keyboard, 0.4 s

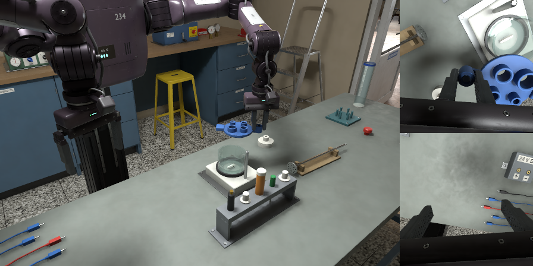R -234 343 529, -1 100 0, -61 -1 -79, 110. L 198 468 892, 0 100 0, -100 0 -2, 25. Base. Camera 650, -1 48 88, 100 2 0

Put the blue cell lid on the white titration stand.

L> a35 r8 s69 e29 x25
